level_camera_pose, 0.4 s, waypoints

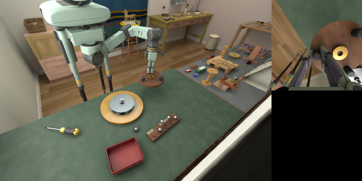R 114 489 780, -1 100 1, 7 1 -100, 22. Base. Camera 619, 1 67 74, 100 -2 0
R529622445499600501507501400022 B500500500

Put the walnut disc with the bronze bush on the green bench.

R530635446500600500507500400000
